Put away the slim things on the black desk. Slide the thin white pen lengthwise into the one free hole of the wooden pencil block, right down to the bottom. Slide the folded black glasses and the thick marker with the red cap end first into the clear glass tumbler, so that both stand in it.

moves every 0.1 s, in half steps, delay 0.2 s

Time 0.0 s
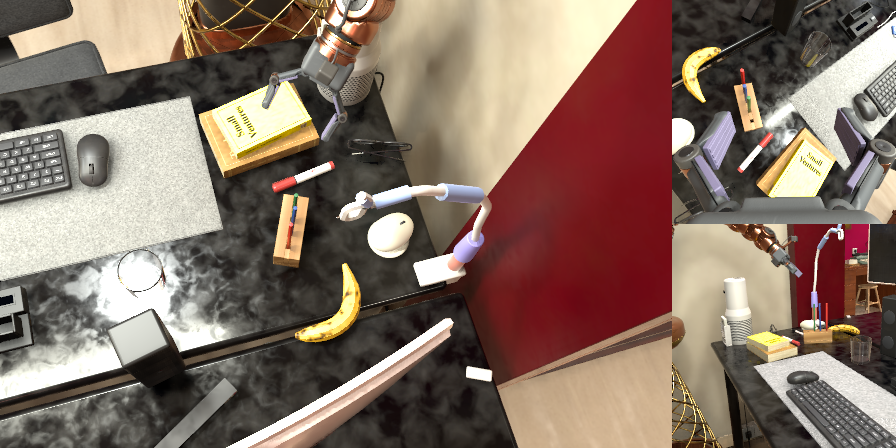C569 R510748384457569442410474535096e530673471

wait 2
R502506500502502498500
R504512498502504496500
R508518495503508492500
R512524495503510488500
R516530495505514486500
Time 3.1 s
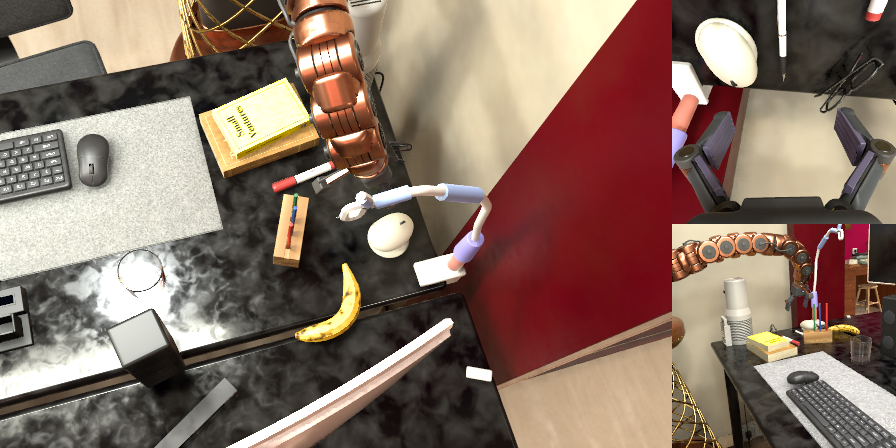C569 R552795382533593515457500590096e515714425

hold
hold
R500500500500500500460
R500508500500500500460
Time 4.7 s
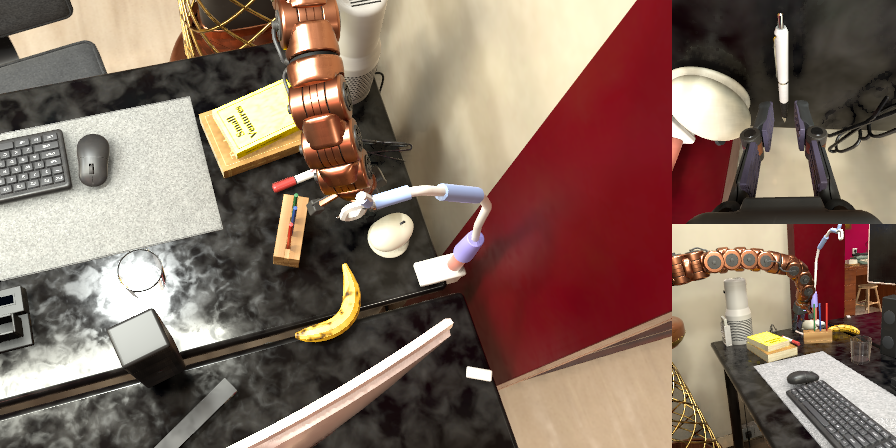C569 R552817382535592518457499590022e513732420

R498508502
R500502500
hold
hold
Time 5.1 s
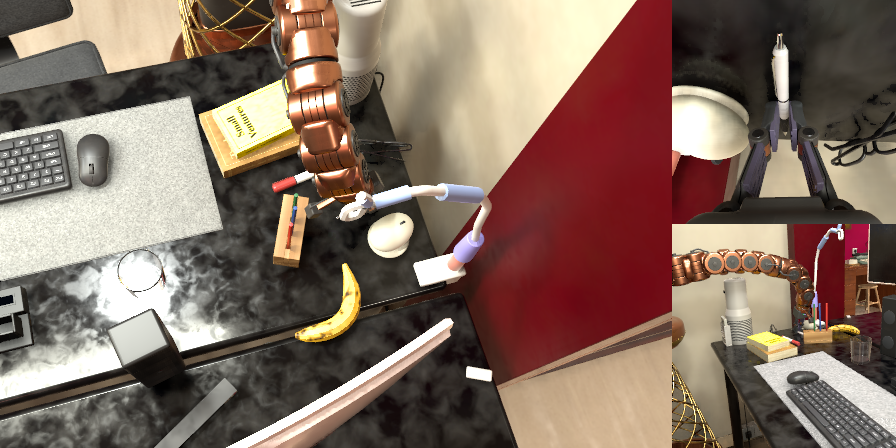C569 R551822382536592516458500591010e513734420

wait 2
R500496500
R500488500500498500500
R500474500496496500500
R500464498490492499500
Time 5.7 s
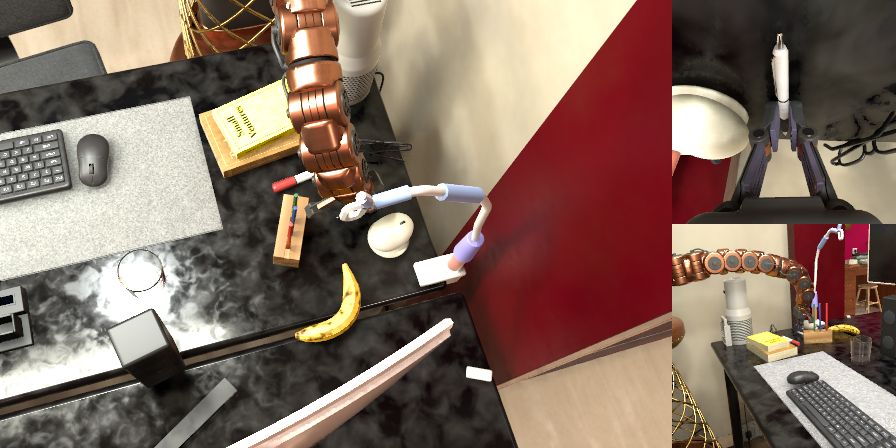C569 R551822382536592516458500591009e513734420

R502454498484488496500
R502452498478484496500
R498454500474480496500
R496450496470478497500
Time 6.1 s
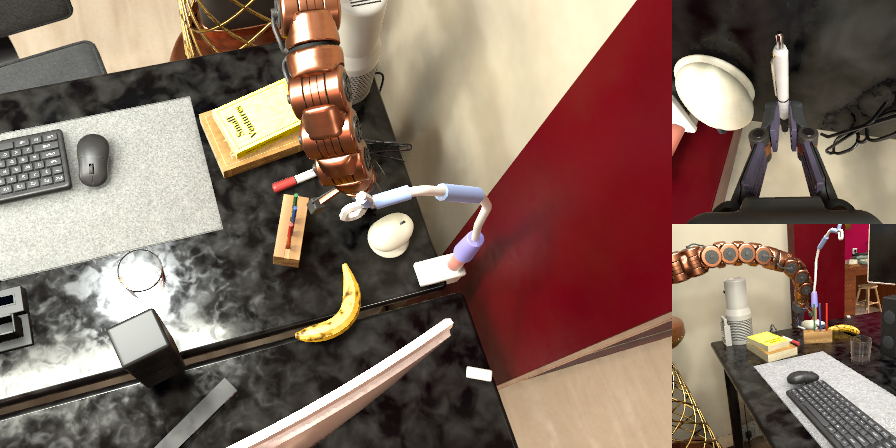C569 R551815382537592511452509587009e513726422

R496452496468478497500
R494452501468476499500
R490454501468476501500
R486454499468478501500
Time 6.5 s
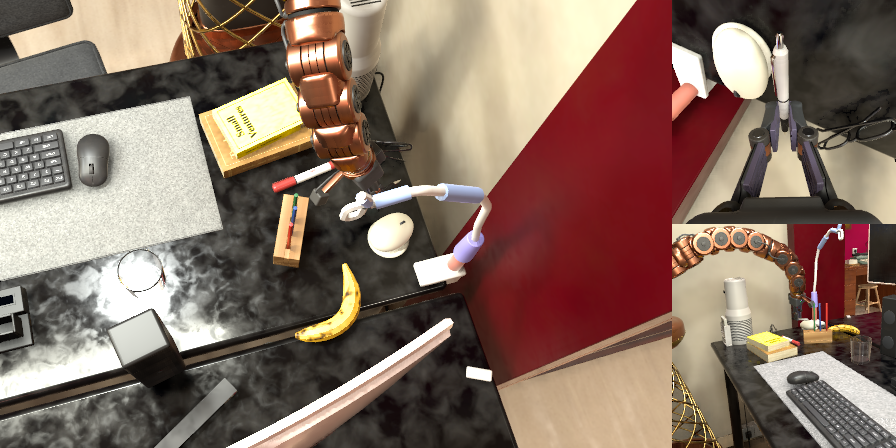C569 R551804381539592495440529574009e512712429

R480460502470478503500
R474460502468478503500
R472466503466478503500
R468466503468480505500
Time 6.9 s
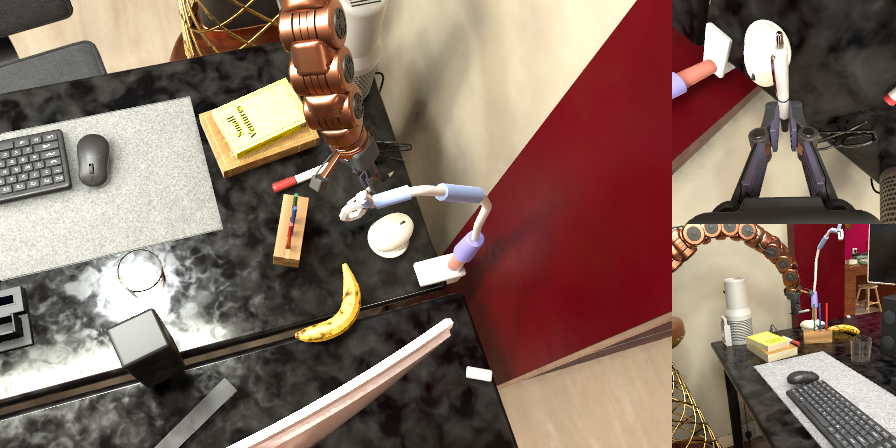C569 R547796381540589481429544555009e510701436

R472478501476484506500
R476484502482488506500
R482490502484490503500
R482490502484490503500
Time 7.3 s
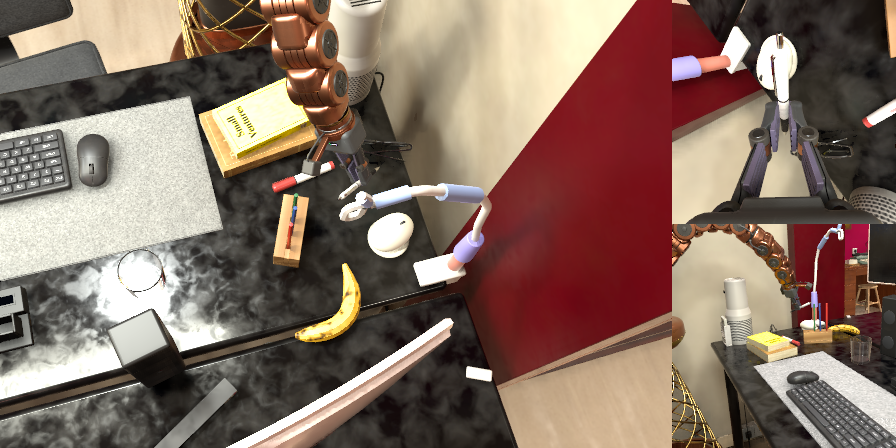C569 R541790382541585468422551535009e502694443

R476490502482488506500
R466486505474486506500
R458484504469484507500
R458488506469482509500
